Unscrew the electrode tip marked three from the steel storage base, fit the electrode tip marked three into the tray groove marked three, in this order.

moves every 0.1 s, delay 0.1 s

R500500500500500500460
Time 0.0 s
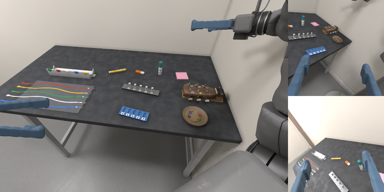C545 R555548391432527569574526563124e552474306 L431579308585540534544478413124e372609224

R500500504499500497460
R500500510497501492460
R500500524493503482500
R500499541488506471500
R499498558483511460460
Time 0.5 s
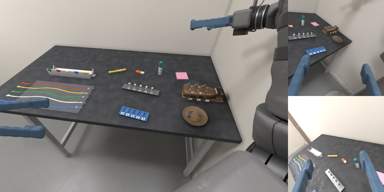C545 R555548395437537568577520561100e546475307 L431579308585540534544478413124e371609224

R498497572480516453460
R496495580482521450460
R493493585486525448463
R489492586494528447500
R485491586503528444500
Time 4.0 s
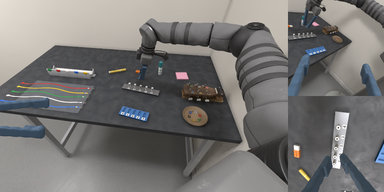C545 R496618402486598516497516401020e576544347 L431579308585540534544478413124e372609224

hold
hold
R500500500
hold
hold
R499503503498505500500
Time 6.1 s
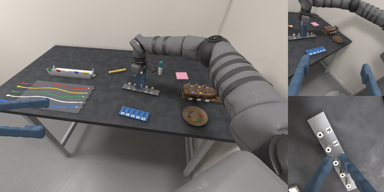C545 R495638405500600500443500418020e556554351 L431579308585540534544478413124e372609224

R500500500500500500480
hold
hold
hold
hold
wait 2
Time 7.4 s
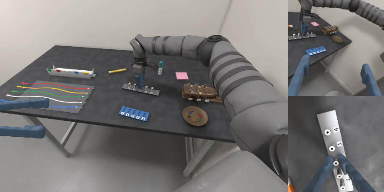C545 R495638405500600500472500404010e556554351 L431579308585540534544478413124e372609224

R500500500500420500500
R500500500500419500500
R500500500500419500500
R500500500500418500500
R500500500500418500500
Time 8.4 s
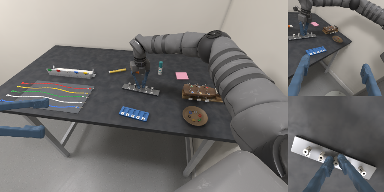C545 R495638405500600500593500536010e555551351 L431579308585540534544478413124e372609224

R500500500500418500500
R500500500500418500500
R500500500499419500500
R500500500499419500500
R500500500500419500500
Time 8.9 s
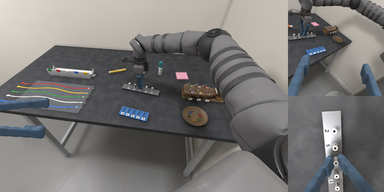C545 R495638405500600500507500600010e554549351 L431579308585540534544478413124e371609224

R500500500500418500500
R500500500500418500500
R500500500500419500500
R500500500500419500500
R500500500500421500500
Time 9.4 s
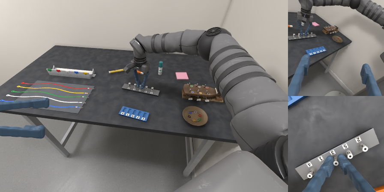C545 R495638405500600500413500550010e554548351 L431579308585540534544478413124e372609224

R500500500500441500500
R500500500500465500500
hold
hold
hold
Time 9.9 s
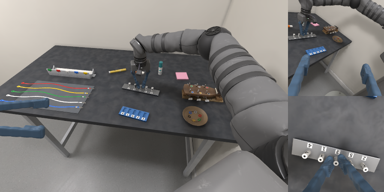C545 R495638405500600500401500489010e554548351 L431579308585540534544478413124e372609224

hold
R500500500500502500510
R500500500500508500508
R500500500500527500500
R500500500500548500500
R500500500500565500500e499499500
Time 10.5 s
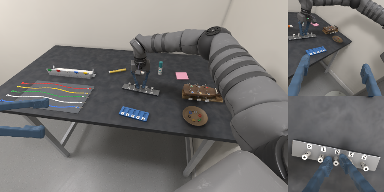C545 R495638405500600500400500493016e554548351 L431579308585540534544478413124e372609224

R500500500500572500500
R500500500500575500500
R500500500500576500500
R500500500500576500500
R500500500500576500500
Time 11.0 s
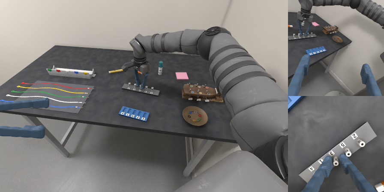C545 R495638405500600500440500580018e554548351 L431579308585540534544478413124e372609224

R500500500500576500500
R500500500500576500500
R500500500500576500500
R500500500500576500500
R501500500500576500500
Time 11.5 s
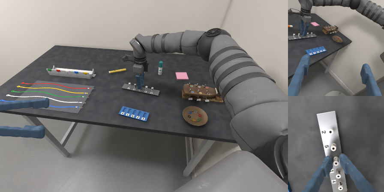C545 R495638405500600500539500592018e554549351 L431579308585540534544478413124e372609224

R500500500500576500500
R500500500500576500500
R499500500500576500500
R500500500500576500500
R500500500500576500500
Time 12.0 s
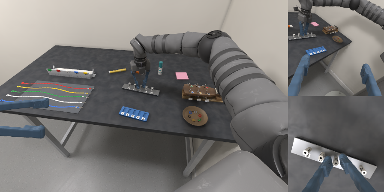C545 R495638405500600500599500512018e555551351 L431579308585540534544478413124e372609224

R500501500500576499500e500501500
R500501500500576499500
R500500500500576500500
R500499500500576500500
R500500500500576500500
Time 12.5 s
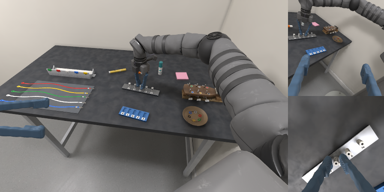C545 R495638405500600500568500427018e555552351 L431579308585540534544478413124e372609224

R500500500500576500500
R500500500500576500500
R500500500500572500500
R500500500500553500500
hold
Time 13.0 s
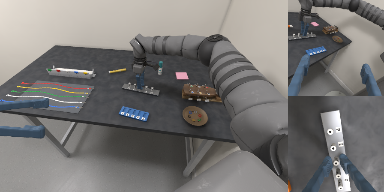C545 R495638405500600500470500405018e556554351 L431579308585540534544478413124e371609224

R501500500500512500500
hold
hold
hold
R500500500500498500482
R500500500500493500500
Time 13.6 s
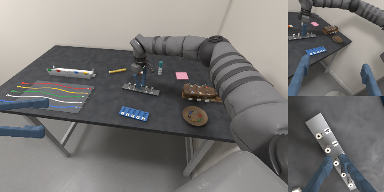C545 R495638405500600500438500421018e556555351 L431579308585540534544478413124e372609224

R500500500500473500500
R499500500500452500500
R500500500500435500500
R500500500500428500500
R500500500500425500500
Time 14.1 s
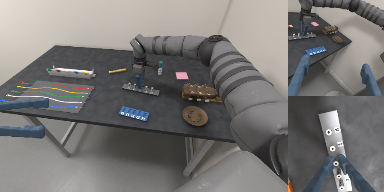C545 R495638405500600500475500403009e556554351 L431579308585540534544478413124e371609224

R500500500500425500500
R500500500500424500500
R500499500500424500500
R500500500500424500500
R500500500500424500500
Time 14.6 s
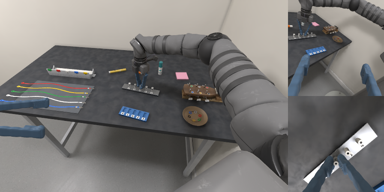C545 R495638405500600500563500422009e556552351 L431579308585540534544478413124e372609224

R500500500500425500500
R500500500500424500500
R500499500500424500500
R500499500500424500500
R500500500500425500500
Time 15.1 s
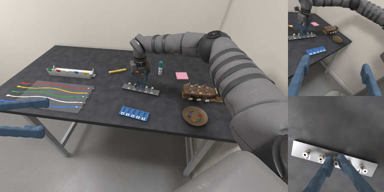C545 R495638405500600500599500516009e555551351 L431579308585540534544478413124e372609224

R500500500500425500500
R500500500500424500500
R500500500500424500500
R500499500500424500500
R500499500500424500500
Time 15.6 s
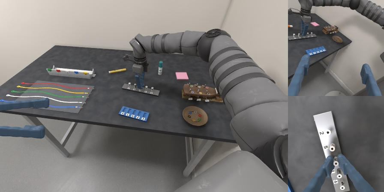C545 R495638405500600500526500597009e554549351 L431579308585540534544478413124e372609224

R500500500500424500500
R500500500500424500500
R500500500500424500500
R500500500500424500500
R500499500500425500500
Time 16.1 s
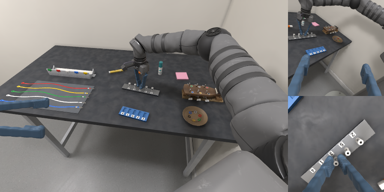C545 R495638405500600500429500571009e554548351 L431579308585540534544478413124e372609224

R500499500500428500500
R500500501500448500500
R500500501500470500500
hold
hold
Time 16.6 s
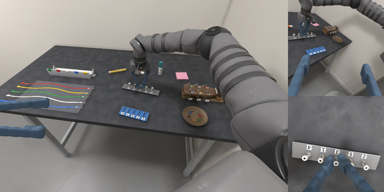C545 R495638405500600500400500494009e554548351 L431579308585540534544478413124e371609224

R500500501500499500500
hold
hold
hold
R500500501500503500510
R500500501500508500509
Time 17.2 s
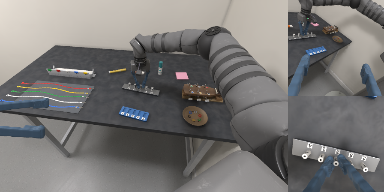C545 R495638405500600500401500490009e554548351 L431579308585540534544478413124e371609224

R500500501500527500500
R500500500500548500500e499498500
R500500499500564500500
R500500499500572500500
R500500499500574500500
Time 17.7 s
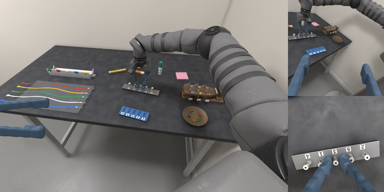C545 R495638405500600500408500540018e554547351 L431579308585540534544478413124e372609224

R500500500500575500500
R500500500500575500500
R500500500500575500500
R500500500500575500500
R500500500500575500500
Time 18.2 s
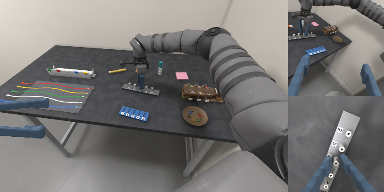C545 R495638405500600500488500599018e554548351 L431579308585540534544478413124e372609224

R500500500500575500500
R500500500500575500500
R500500500500576500500
R500500500500576500500
R500500500500575500500
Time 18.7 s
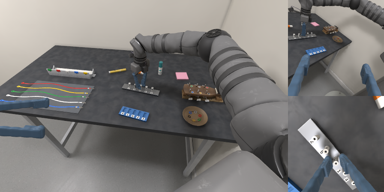C545 R495638405500600500572500569018e555550351 L431579308585540534544478413124e372609224

R500500500500575499500
R500500500500575499500
R500500500500575500500
R500500500500575500500e501501500
R501501500500575500500
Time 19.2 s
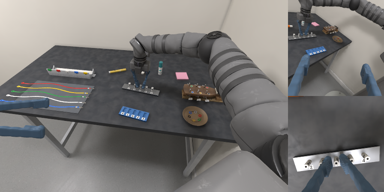C545 R495638405500600500593500463018e555551351 L431579308585540534544478413124e372609224

R500500500500575500500
R500500500500575500500
R500500500500575500500
R500500500500576500500
R500500500500576500500
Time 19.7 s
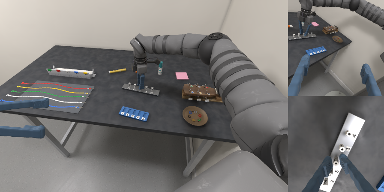C545 R495638405500600500515500401018e556552351 L431579308585540534544478413124e371609224

R500500500500572500500
R500500500500552500500
hold
R500500500500512500500
hold
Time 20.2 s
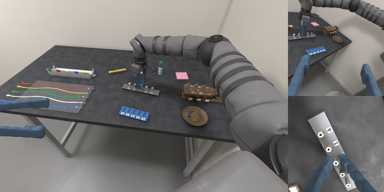C545 R495638405500600500444500417018e556554351 L431579308585540534544478413124e372609224

hold
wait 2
R500500500500498500482
R500500500500492500500
R500500500500471500500
R500500500500448500500
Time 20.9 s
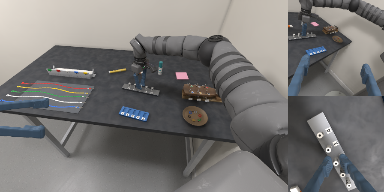C545 R495638405500600500442500418018e556554351 L431579308585540534544478413124e372609224

R500500500500431500500
R500499500500423500500
R500499500500420500500
R500499500500419500500
R500499500500419500500
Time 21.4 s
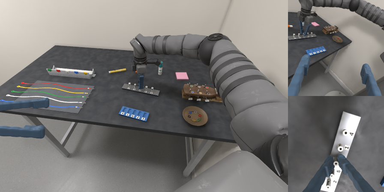C545 R495638405500600500526500403009e556553351 L431579308585540534544478413124e371609224

R500499500500418500500
R500499500500418500500
R500499500500418500500
R500499500501419500500
R500499500501419500500
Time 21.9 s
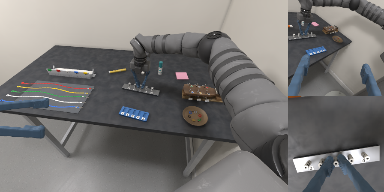C545 R495638405500600499598500481009e555551351 L431579308585540534544478413124e372609224

R500499500500419500500
R500499500500418500500
R500499500500418500500
R500499500500418500500
R500499500500419500500
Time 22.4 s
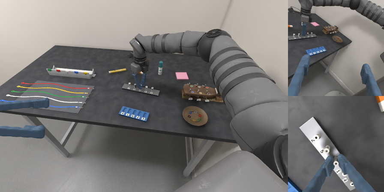C545 R495638405500600500568500573009e555550351 L431579308585540534544478413124e372609224

R500499500500419500500
R500499500500419500500
R500499500500419500500
R500499500500419500500
R500499500500418500500
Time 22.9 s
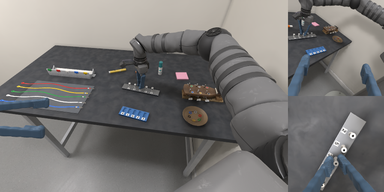C545 R495638405500600500463500593009e554548351 L431579308585540534544478413124e372609224

R500499500500418500500
R500499500500422500500
R500499500500444500500
R500499500500468500500
hold
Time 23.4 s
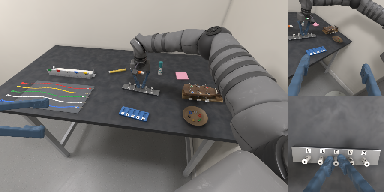C545 R495638405500600500400500502009e554548351 L431579308585540534544478413124e372609224

hold
hold
hold
R500499500500502500510
R500499500500508500509
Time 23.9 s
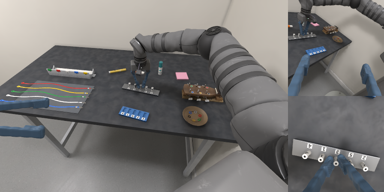C545 R495638405500600500400500491009e554548351 L431579308585540534544478413124e372609224

R500499500500528500500
R500500500500551500500e498498500
R500501500500569500500
R500501500500577500500
R500500500500580500500
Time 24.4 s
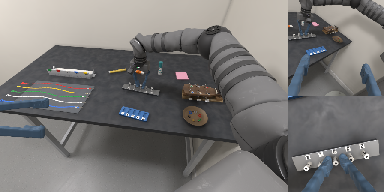C545 R495638405500600500410500544018e554547351 L431579308585540534544478413124e371609224

R501501500500581500500
R500500500500581500500
R500500500500581500500
R500500500500581500500
R500500500500582500500
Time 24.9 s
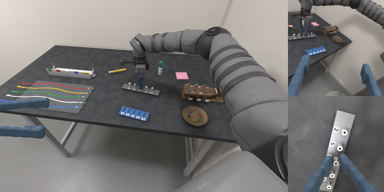C545 R495638405500600500500500600018e554548351 L431579308585540534544478413124e372609224

R500500500500582500500
R500500500500582500500
R500500500500581500500
R500501500500581500500
R500500500500581500500
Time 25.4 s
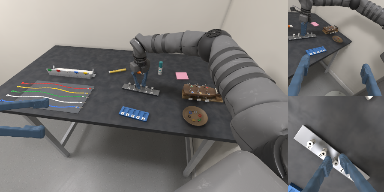C545 R495638405500600500590500543018e555550351 L431579308585540534544478413124e372609224

R500500500500581500500
R500500500500581500500
R500500500500581500500
R500500500500581499500
R500500500500582500500e500501500
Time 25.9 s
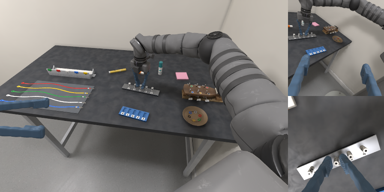C545 R495638405500600500578500438018e556551351 L431579308585540534544478413124e372609224

R500500500500582500500
R500500500500581500500
R500500500500581500500
R500500500500577500500
R500500500500557500500
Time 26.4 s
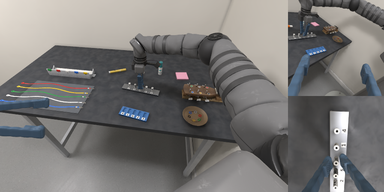C545 R495638405500600500478500403018e556552351 L431579308585540534544478413124e372609224

hold
hold
hold
R500500500500501500500
hold
